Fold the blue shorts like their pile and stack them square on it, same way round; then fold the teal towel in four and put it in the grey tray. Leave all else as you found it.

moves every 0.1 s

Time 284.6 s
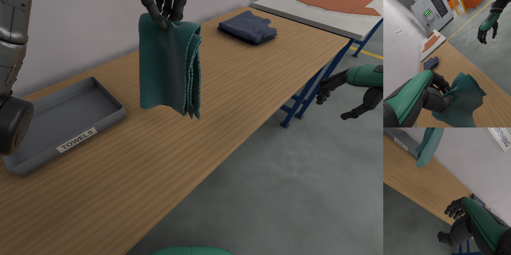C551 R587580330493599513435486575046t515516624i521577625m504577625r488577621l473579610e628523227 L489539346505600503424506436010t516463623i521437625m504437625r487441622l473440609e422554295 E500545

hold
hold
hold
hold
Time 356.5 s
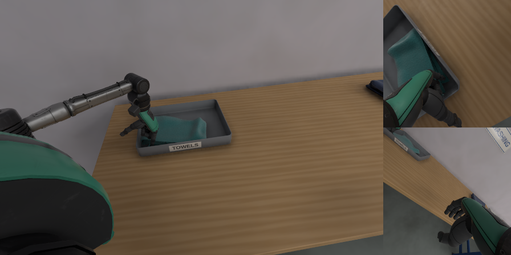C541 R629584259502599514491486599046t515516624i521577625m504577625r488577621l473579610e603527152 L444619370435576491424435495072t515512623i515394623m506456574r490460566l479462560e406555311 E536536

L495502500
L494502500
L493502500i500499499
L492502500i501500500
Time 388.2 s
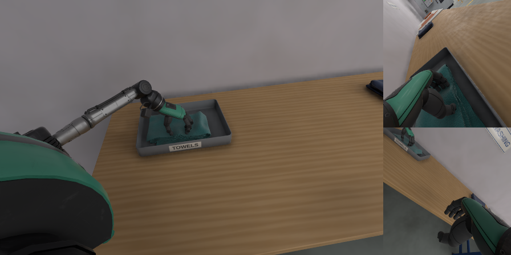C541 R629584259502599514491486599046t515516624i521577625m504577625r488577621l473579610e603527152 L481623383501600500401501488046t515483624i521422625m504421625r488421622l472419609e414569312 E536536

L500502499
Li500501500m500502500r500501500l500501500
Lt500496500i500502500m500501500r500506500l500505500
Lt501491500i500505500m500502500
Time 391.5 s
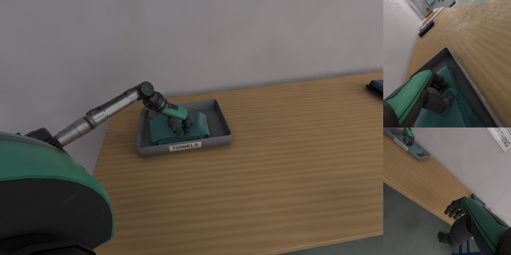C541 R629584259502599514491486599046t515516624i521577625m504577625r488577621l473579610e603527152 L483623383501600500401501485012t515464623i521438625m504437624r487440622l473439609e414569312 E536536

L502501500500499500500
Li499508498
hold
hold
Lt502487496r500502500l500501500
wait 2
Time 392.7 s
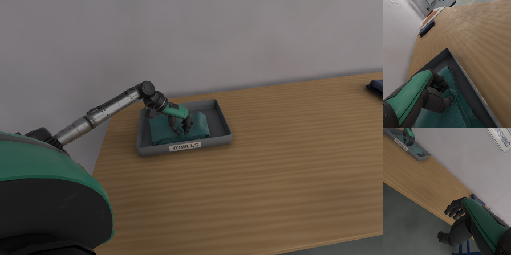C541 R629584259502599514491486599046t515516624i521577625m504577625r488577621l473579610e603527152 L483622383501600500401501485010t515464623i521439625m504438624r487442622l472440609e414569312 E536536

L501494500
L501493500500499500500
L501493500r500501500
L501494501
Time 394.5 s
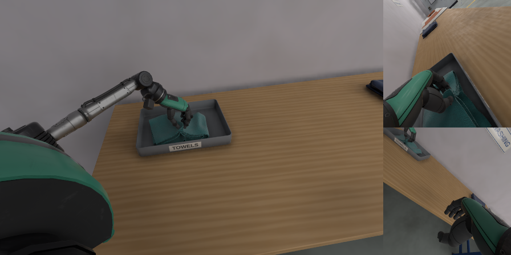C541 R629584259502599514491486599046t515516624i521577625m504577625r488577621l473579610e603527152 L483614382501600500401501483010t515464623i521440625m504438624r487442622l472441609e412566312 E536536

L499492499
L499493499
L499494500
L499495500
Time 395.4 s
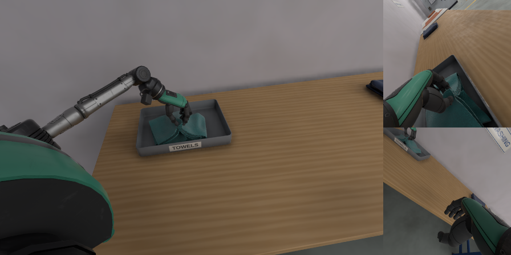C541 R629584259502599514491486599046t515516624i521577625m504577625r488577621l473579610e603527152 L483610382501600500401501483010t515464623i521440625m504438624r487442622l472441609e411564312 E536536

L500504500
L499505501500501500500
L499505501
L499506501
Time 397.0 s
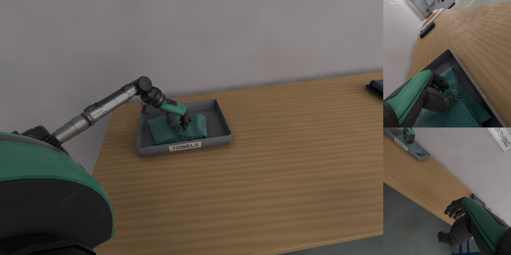C541 R629584259502599514491486599046t515516624i521577625m504577625r488577621l473579610e603527152 L482619384501600500401501486009t516464623i521440625m504438624r487443622l472441609e414568312 E536536

L500500500500500499500t502477490i499513495m501506498
Lt503472487i499516494m501508497
L500501500500500499500t502478491i500512496m500506498
L500501500500500498500t502481492i500510497m500504499
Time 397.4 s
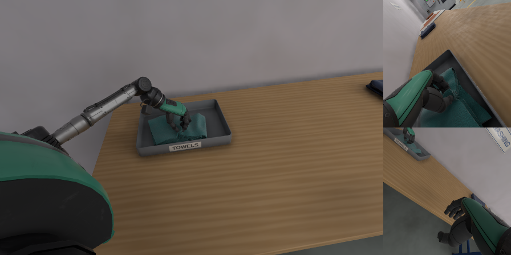C541 R629584259502599514491486599046t515516624i521577625m504577625r488577621l473579610e603527152 L482620384503600500401503486007t516463623i521441624m504440624r487443622l472441609e414569312 E536536

L501502500t501487495i500506498m500502500r500499500l500498500
L501502500500500498500t500498499i500501500m500499501r500496500l500495500
Lt499509501i500493501m500494501r500490500l500492500
L500501500501500498500t499506501i500496501m500498501r500495500l500495500
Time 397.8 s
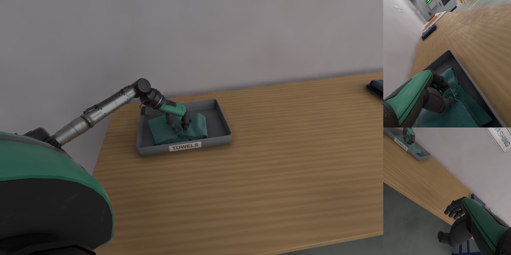C541 R629584259502599514491486599046t515516624i521577625m504577625r488577621l473579610e603527152 L482620384505600500401505486013t515466624i521439625m504437625r487439622l472437609e414569312 E536536

L501501500t499512501i500491500m500493500r500492500l500492500
L501502500500500499500t500507500i500498500m500498500r500498500l500497500
L501502501500501499500t500511500i500494500m500493500r500493500l500493500
L500502501500501498500t500506500i500499500m500499500r500498500l500498500
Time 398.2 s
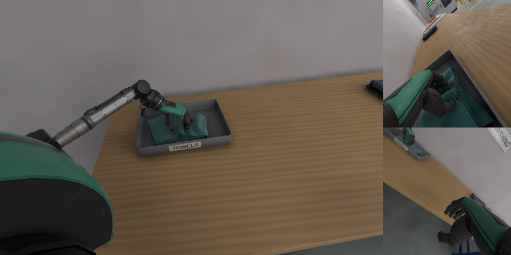C541 R629584259502599514491486599046t515516624i521577625m504577625r488577621l473579610e603527152 L483621384508600501401508487031t515478624i521431626m504431625r487431622l472429609e414570311 E536536

L501501500t501510500i500494500m500493500r500493500l500493500
L501502500t501506500i500497500m500497500r500497500l500497500
L501502501500500499500t501509499i500493500m500492500r500493500l500493500
L501502501t500505500i500497500m500497501r500497500l500497500
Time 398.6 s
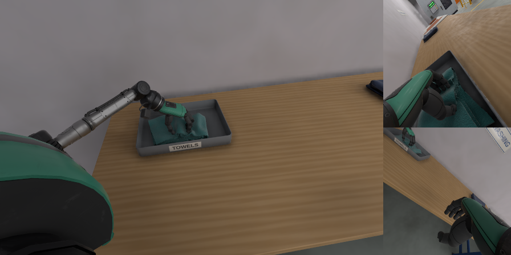C541 R629584259502599514491486599046t515516624i521577625m504577625r488577621l473579610e603527152 L483622384509600501401509487046t515486624i521426626m504425625r487425622l472423610e415571311 E536536

L501502501501500499500t500507499i500493500m500494500r500493500l500494500
L500502501501500499500t500504500i500496500r500496500
L500502501500500498500i500494500m500494500r500494500l500494500
L501502501i500496500r500496500
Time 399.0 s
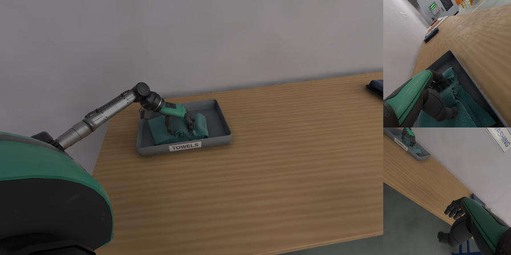C541 R629584259502599514491486599046t515516624i521577625m504577625r488577621l473579610e603527152 L483623385511599501402512487056t515491624i521420626m504420625r487419622l472417610e415572311 E536536

L501502500500500499500t500502501i500495500m500495500r500495500l501495500
Lt499502501r500496500
hold
hold
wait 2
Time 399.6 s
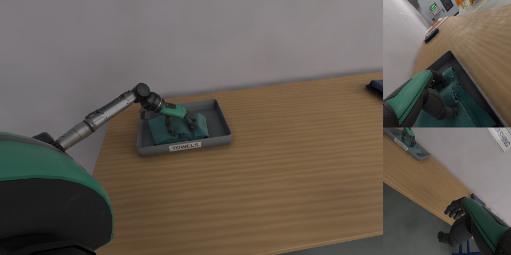C541 R629584259502599514491486599046t515516624i521577625m504577625r488577621l473579610e603527152 L484623385512599501402512487060t515492625i521416626m504416625r487415622l473413610e415572311 E536536

L500501501500500501500
L500502501500500503500t499501500
L501502500499500505500
L501502500499500505500t499500499
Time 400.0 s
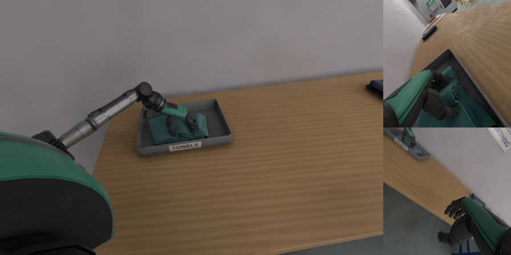C541 R629584259502599514491486599046t515516624i521577625m504577625r488577621l473579610e603527152 L484623385508600501401508487060t515492625i521416626m504416625r487415622l473413610e416572312 E536536

L501502500499500505500
L501502500499500504500t500502499i500498500m500498500r500499500l500499500
L500502500r500498500
L500502500500500501500t500503500i500496500m500497500r500497500l500498499
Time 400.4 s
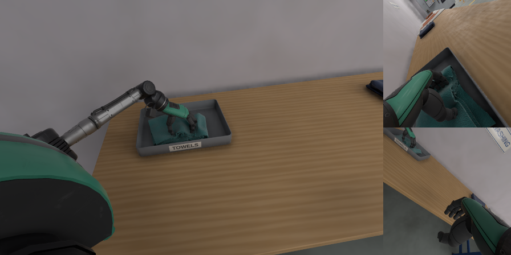C541 R629584259502599514491486599046t515516624i521577625m504577625r488577621l473579610e603527152 L484624385502600500401502487062t515492624i521415626m504415625r487414622l473412609e417571313 E536536

Lt500503500m500497500r500496500
L499501501t500504500i500496499m500497500
Lt500505500i500495499m501496500r500495500l499496499
L500502501500501500500
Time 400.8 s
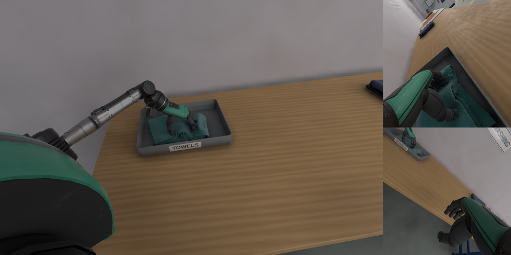C541 R629584259502599514491486599046t515516624i521577625m504577625r488577621l473579610e603527152 L484624385502600500401502487069t515495624i521411625m504411625r487411622l473412610e417571313 E536536

Lt500506500i500494500m501494500r500494499l499494498
L499501500i500496500m500496500r500496499l500497499
Lt500507500i500493500m500494500r500493499l500496498
L499501501i500495500r500495500
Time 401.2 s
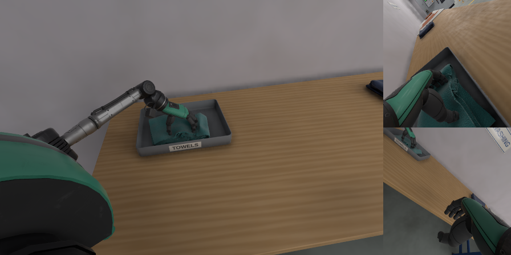C541 R629584259502599514491486599046t515516624i521577625m504577625r488577621l473579610e603527152 L484624385502600500401502488078t515499624i521407625m504406625r488406621l473408608e417571313 E536536

L499501501500501500500t500507500i500493500m500494500r500493500l500495498
Lt500506500
L499501501t500507499i500494499m500495500r500494500l499494497
Lt500507499i501494499m500494500r500493500l499495498
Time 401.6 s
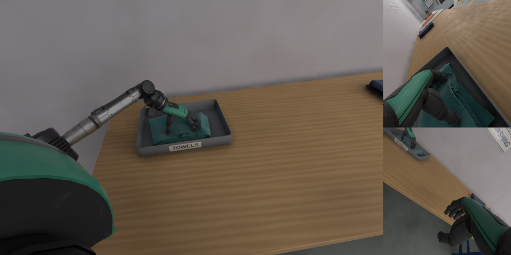C541 R629584259502599514491486599046t515516624i521577625m504577625r488577621l473579610e603527152 L483624386502600500401502488091t515507624i521400625m504400625r488399621l473404607e418571313 E536536

Li501494499
L500501501500501500500t500505498i501494499m500495500r500494500l499495498
Lt500503499i500496499
L500501501t500503498i500496498m500496500r499496499l500496498
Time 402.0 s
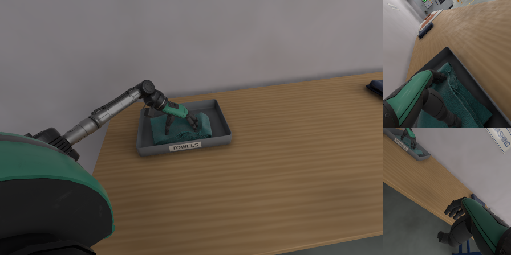C541 R629584259502599514491486599046t515516624i521577625m504577625r488577621l473579610e603527152 L483624386502600500401502489096t515512623i521395624m504395625r488393622l472400605e418571314 E536536

Lt500502499i500498499
Li499500500
L499501500500501500500i500502501m500498500r499498500l500498499
Lt500499500i500506502m499500500r499501500l500501500
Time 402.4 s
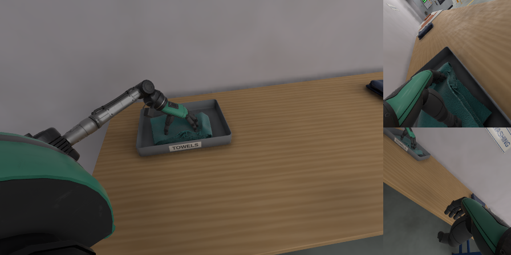C541 R629584259502599514491486599046t515516624i521577625m504577625r488577621l473579610e603527152 L483624386502600501401502490096t515512622i521394624m504393625r487392621l472397603e418571314 E536536

Li500505501m500498500r500498500l500499499
Lt500498500i500506501
Lt500497501i500505501r500498500l500499500
L500501501t500497501i500505502
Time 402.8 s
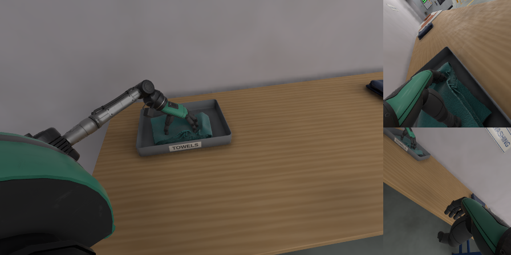C541 R629584259502599514491486599046t515516624i521577625m504577625r488577621l473579610e603527152 L483624386502600500401502490096t515510622i521399625m504393625r487391621l472396602e418571314 E536536

Lt500497501i500507502r500500501
Lr500501501l500499500
Li499507501m500499500
Li499506501
Lm500499500r500501500
Li500505501m500499500
Li500505501
Lm500499500r499501499
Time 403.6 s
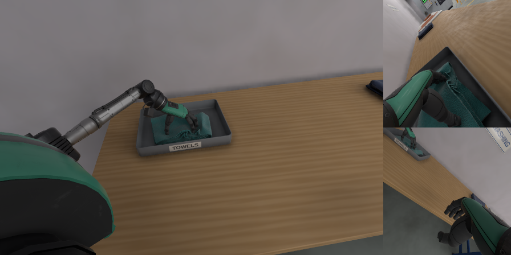C541 R629584259502599514491486599046t515516624i521577625m504577625r488577621l473579610e603527152 L483624386502600500401502490095t516509623i520404626m504393626r488392622l472397603e418571314 E536536

Li500504501
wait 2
Lm500499499
Li500503501
Lr500500501
hold
Li500502500r501500501
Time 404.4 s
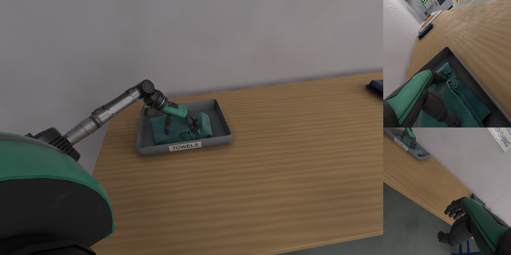C541 R629584259502599514491486599046t515516624i521577625m504577625r488577621l473579610e603527152 L483624386502600500401502490094t516508623i520405627m504394625r487393622l472397603e418571314 E536536

Li500501500
Li500499500
Lm500499500
Li501499499
L500501500i501498499
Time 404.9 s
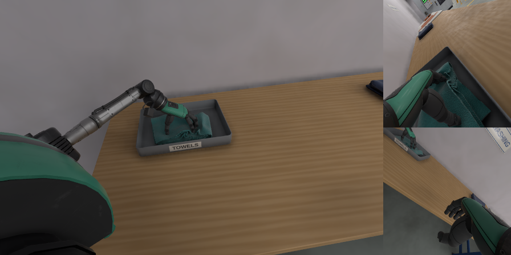C541 R629584259502599514491486599046t515516624i521577625m504577625r488577621l473579610e603527152 L483624386502600501401502490095t516508623i521404627m504393625r488393622l472397603e419571314 E536536

Li501497499r500501499
hold
Li500499500m499500501
hold
hold
Lm500501500
Lr500500501
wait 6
Li499500500
Lr500499500
hold
hold
Lm500501499r499500499
Li501500500
hold
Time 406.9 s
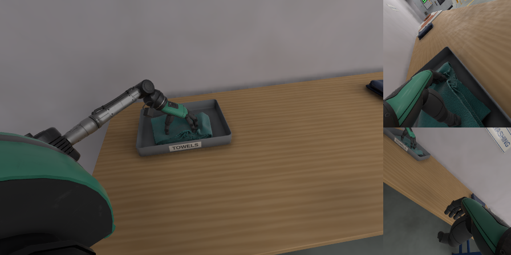C541 R629584259502599514491486599046t515516624i521577625m504577625r488577621l473579610e603527152 L483624386502600500401502490095t516508623i520402626m504394625r487393621l472397603e418571314 E536536

hold
hold
Lm500499501
Lr500500501
hold
Lm501500500r501501501
hold
hold
Li500501500
Lm500499500
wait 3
Lr500500499
Li499502501m499499500
hold
Lr499500500
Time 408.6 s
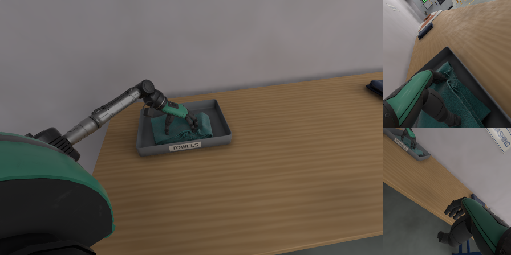C541 R629584259502599514491486599046t515516624i521577625m504577625r488577621l473579610e603527152 L483624386502600500401502490095t516508623i521402626m504394625r488393621l472397603e418571314 E536536

L500501500499500501500t500497501i500504501m500503500r499504500l500501500
L501500500499500503500t500498500i500503500m500502500r499503501l501500500
L502498500499500505500t500496501i500504501m500505500r500506501l500501501
L503497500499500507500i500502501m500504500r500503500
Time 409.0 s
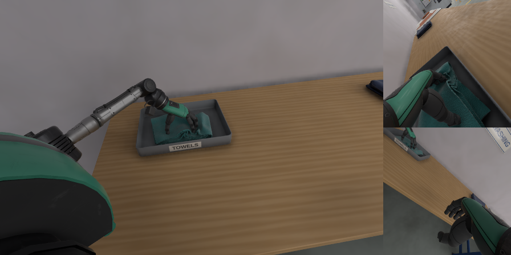C541 R629584259502599514491486599046t515516624i521577625m504577625r488577621l473579610e603527152 L483624386500600500400500490092t516507623i520404627m504395625r487396621l473399604e419571315 E536536

L504497500499500508500t499498502i500503501m500506500r501505500l499502501
L504497500500500508500t499501501i501502501m500505500l500501501
L503497500500500507500t499500500i501496499r500503500
L502499500i501494498m500501500r500501500l500502501
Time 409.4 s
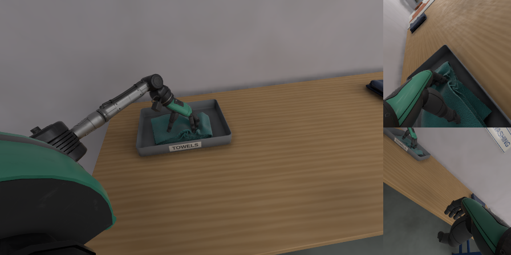C541 R629584259502599514491486599046t515516624i521577625m504577625r488577621l473579610e602527152 L484622386488599499401488490086t515505625i521406628m504402625r488401621l472400605e422570317 E536536

L502500501499500502500t500498499i500496498m500503500r500503500l500504502
L503500501t500497499i500499498
L504500500500500501500t500496500i500501499m500505500r500505500l500503501
L504500500t500496500i500503499
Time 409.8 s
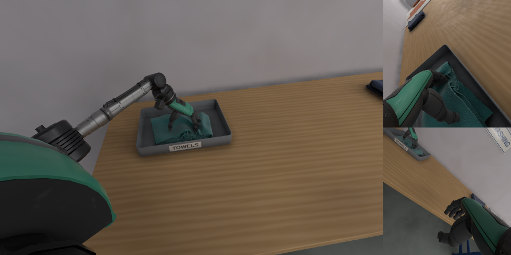C541 R629584259502599514491486599046t515516624i521577625m504577625r488577621l473579610e603527152 L485622386486599498402486490083t515502624i521404626m504404625r488404621l472404606e424570318 E536536

L504500500500500502500t500493501i500502500m500502500r500506500l500504502
L504500501t501477500i500510501m500505500r500505500
L504500501500500502500t500496500i500505500m500505500r500505500l500504502
L503500500t500499500i500502500m500502500r500504500l500505501
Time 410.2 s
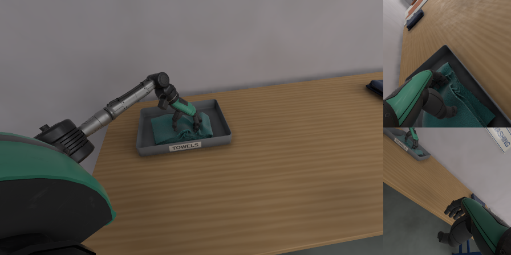C541 R629584259502599514491486599046t515516624i521577625m504577625r488577621l473579610e603527152 L487622387484599498402484490063t515488625i521411626m504409625r488410621l472408608e426570319 E536536

L501501500t500499499i500505499m500505500r500508500l500508501
L500502500500500498500t500503500i500501500m500502501r500501500l501500500
L499502500500500495500i501500500m500501500l500497499
L498503500501500493500t500504500i500499500m501500500l499493498
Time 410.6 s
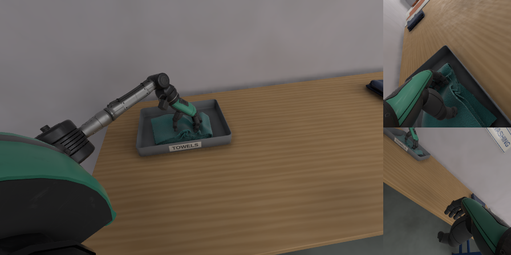C541 R629584259502599514491486599046t515516624i521577625m504577625r488577621l473579610e602527152 L487622387486599498401486490063t515491625i521414625m504413626r488414621l473413610e425570318 E536536

L498503500501500491500i500501500m500501500r500499500l499498499e491500495
L499504500501500491500i500501500
L499504500501500491500r500501500l500502500
L499504500501500492500t500495500i500503500m500502500r500506500l500506500
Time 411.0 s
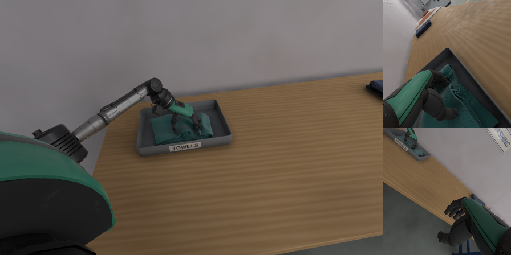C541 R629584259502599514491486599046t515516624i521577625m504577625r488577621l473579610e603527152 L488624387498600500401498490063t515493625i521415625m504414625r488414621l472411609e422571316 E536536

L499503500500500494500t500490500i500505500m500502500
L500502500500500497500t500489500i500505500m500503500l500505500
Lt501492500r500503500l500503500
Li500504500m500503500r500504500l500504500
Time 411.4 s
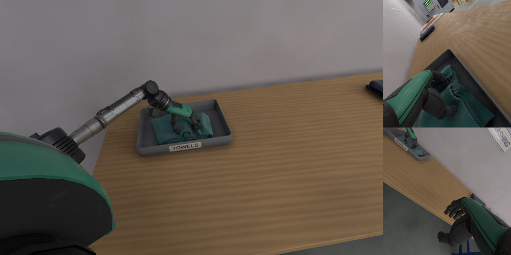C541 R629584259502599514491486599046t515516624i521577625m504577625r488577621l473579610e603527152 L488624387506600501401506490053t515486625i521419625m504417625r488420621l472418609e421572315 E536536

Lt500498500m500503500r500505500l500504500
Ll500504500
Lm500503500r500503500
Lt500499500r500502500
Lr500502500l500501500
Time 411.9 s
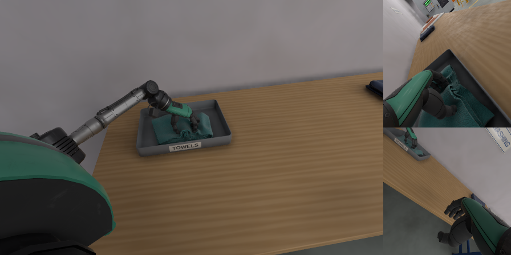C541 R629584259502599514491486599046t515516624i521577625m504577625r488577621l473579610e603527152 L488624387506600501401506490050t515486625i521421625m504420626r488426621l472423609e421572315 E536536

hold
L499502500t500501500i500499500m500499500r500497500l500497501
Lt500502500i500498500m500498500r500494500l501495500
Lt500508500i500492500m500492500r500487500l501490500
L498502500t500503500i500497500m500498500r500493500l500494499
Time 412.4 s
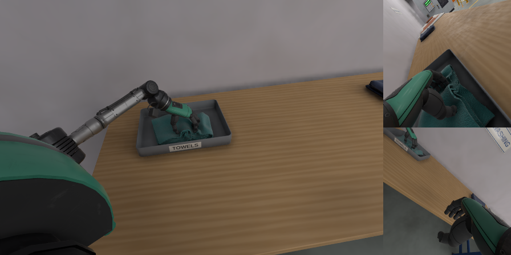C541 R629584259502599514491486599046t515516624i521577625m504577625r488577621l473579610e603527152 L487624387506600501401506490057t515488625i521416626m504416626r488417622l473416610e421572315 E536536

L498502500500501500500t500509500i500492500m500493500r500491500l500494500
L498502500t500506500i500497500m500497500r500498500l500497500
L498502500t500511499i500492499m500492499r500494500l500494499
L497502500499500501500i500495499m500495499r500497500l500497499
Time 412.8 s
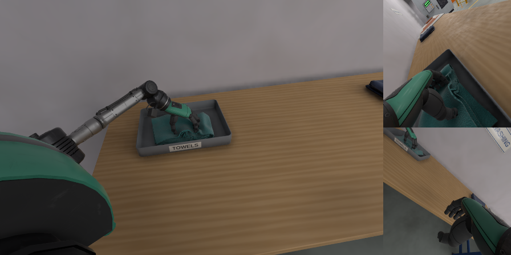C541 R629584259502599514491486599046t515516624i521577625m504577625r488577621l473579610e603527152 L487624387506600501401506491065t515492625i521412625m504412625r488413621l472411609e421572315 E536536

Lt501512498i501492499m500492499r500494500l500495498
L498502500500501501500t501510499m500495500r500496500l500497499
L497502500t501511499i501493500m500494500r500495500l500496498
L497501500t501509499i500494500r500495500
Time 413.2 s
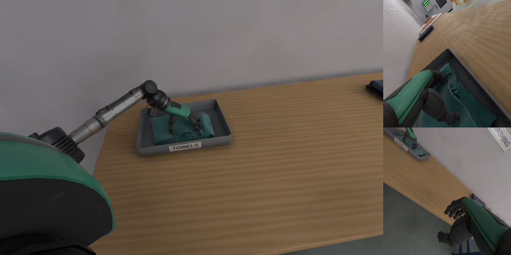C541 R629584259502599514491486599046t515516624i521577625m504577625r488577621l473579610e603527152 L486624387505600500400505492081t515501624i521405625m504404625r488408622l472405607e421572315 E536536

L497501500t500509499i500494500m500495500r500494500l500498499
Lt500509499i500494500m500495500r500493500l500495498
L498502500r500494500
L498501499t500506499i500495499m500496500r500493499l500494497
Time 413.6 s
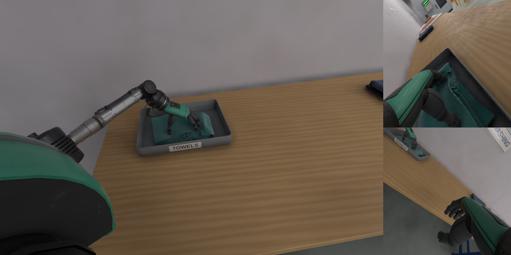C541 R629584259502599514491486599046t515516624i521577625m504577625r488577621l473579610e603527152 L485624387505600500400505492096t515510623i521399625m504399625r488400622l473403606e420572315 E536536

L497501499500501501500
Lt501504499i500496499m500496500r499494499l499497498
L498501500
L498501500i500497499m500496500r499496500l499495498
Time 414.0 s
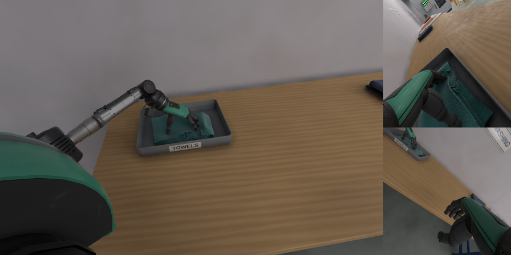C541 R629584259502599514491486599046t515516624i521577625m504577625r488577621l473579610e603527152 L484624387504600501400504492096t515512623i521395624m504396625r487394621l473402606e420571315 E536536

Lt501501499m500497500
L498501500499501500500m500497500r500498500l500495497
Ll500498499
L499501500t500499500i500501500m500499500
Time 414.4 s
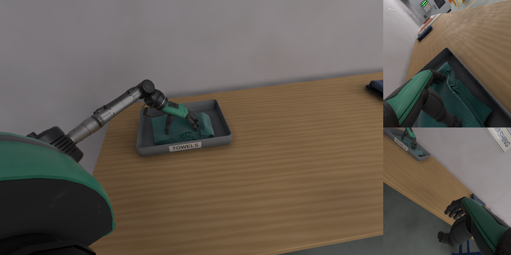C541 R629584259502599514491486599046t515516624i521577625m504577625r488577621l473579610e603527152 L483624387504600500400504493096t516511622i521393623m504393625r487393621l472397603e420571315 E536536

Lm500499500l500499500
L499501500t500496501i500503501m500501500r500502500l500501500
L499501500t500498501i500500501m500498501r501500500l500499499
L499501500t500497500
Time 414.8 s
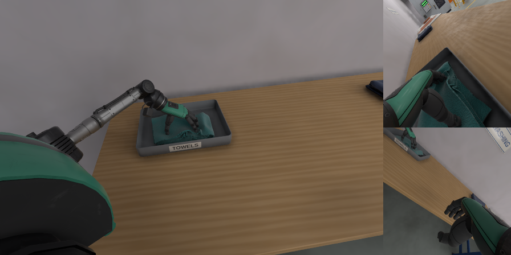C541 R629584259502599514491486599046t515516624i521577625m504577625r488577621l473579610e603527152 L483624387504600500400504493096t516509623i521394624m504393626r488393621l473399604e420571315 E536536

Lt500498500
Lt500499500i500502500m501499500r500501501
Lt500498501i500503500m501500499
Lt500498501
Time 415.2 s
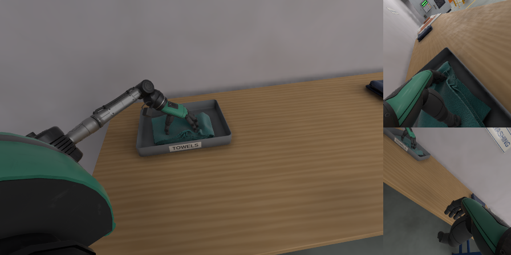C541 R629584259502599514491486599046t515516624i521577625m504577625r488577621l473579610e603527152 L483624387504600500400504493096t516509623i521396624m504393626r488393622l473399604e420571315 E536536

Li500503501
Lt499499500i500504502
Li500506502
Li500507502m500501500
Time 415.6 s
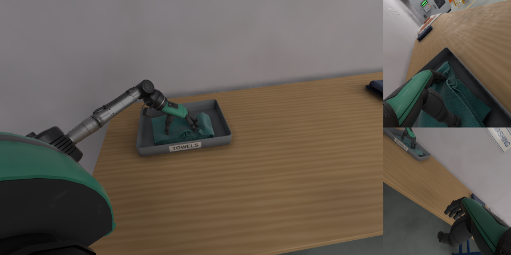C541 R629584259502599514491486599046t515516624i521577625m504577625r488577621l473579610e603527152 L483624387504600500400504493096t516509623i521398625m504393625r488393622l473399604e420571315 E536536

Li500507502r500500499
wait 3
Li499503500m499499500r500500501
Li499502500
hold
